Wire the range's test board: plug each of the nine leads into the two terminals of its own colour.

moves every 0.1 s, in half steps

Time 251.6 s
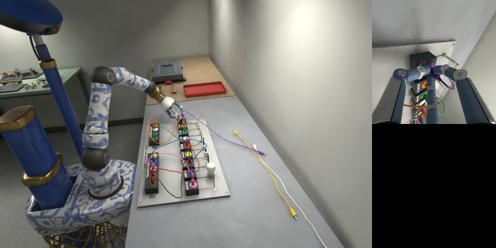C531 R481654534566574489570434474011t500483646i510502644m488500645e406569477

Rt500494503i510506499m490506499
Rt500493503i510506499m490506499
Rt500491503i510506498m490506498
R502502500t500490503i506503500m496502500
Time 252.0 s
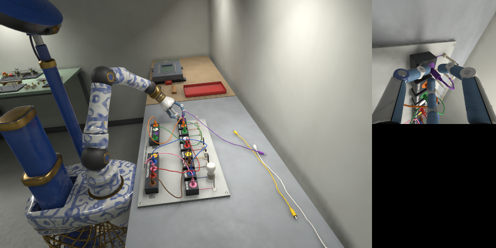C531 R481654534566574489570434474024t500483646i519508643m478505643e406569477

Rt500489503i501500501m500499501
Rt500488504m503498502
Rt500488504i498499501
R500504500
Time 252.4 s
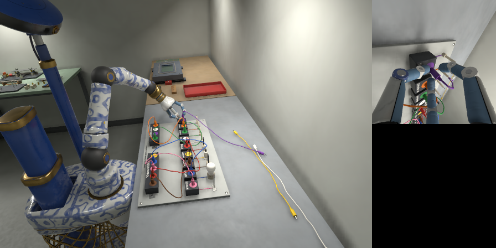C531 R482653534566574489570434474026t500482646i520508644m479505644e406569477

Ri499499500
hold
hold
R502498500502500516500t500489504
R504490498506500534500
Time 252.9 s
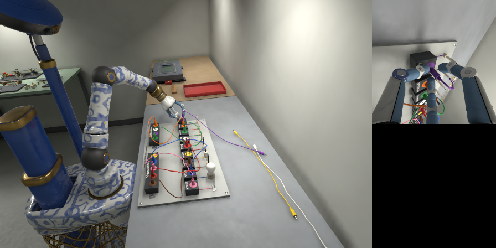C531 R482653534561579490575439474026t500479647i520507644m480504645e407569476

R508482496510502552500t500490504
R510478498510502562500t500495502
R514476498512500566500t500504499i499500501m501501501
R514478498512498562500t500508497i498501502m502503501
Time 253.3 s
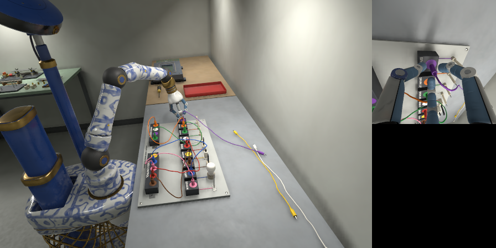C531 R482650534528596495591472470029t500473650i519507644m480505645e420569472

R512482498510500550500i498502502m503504501
R508488500508500538500t500504498
R504494500504500522500i498501501m502502501
hold
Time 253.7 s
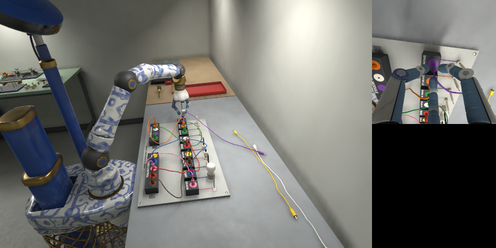C531 R483647534500600500595500470023t500480647i517509646m483509646e431574472

hold
hold
R500500498t500503500i498499500m502499500
R496502498t500505500i496498500m504498500
Rt500505500i496498500m504498500
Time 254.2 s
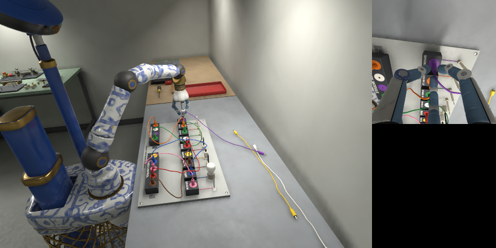C531 R483648533500600500595500470017t500484647i514508647m485508647e431574472

Rt500505500i496498500m505498500
R500502500t500505500i496498500m505498500
Rt500505500i496498500m505498500
R500510500t500505500i496497500m505497500
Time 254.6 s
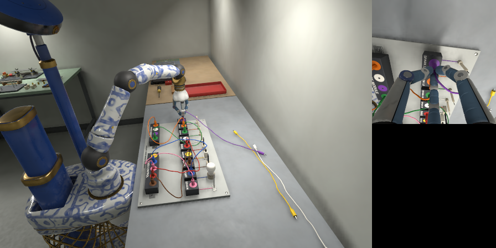C531 R483648534500600500595500470006t500490647i510506647m491506647e431574472

R500518500t500505500i495497500m505497500
R500524500t500502499i499499499m501499499
R500528500t500507497i491495495m509495495
R500526500m509494495
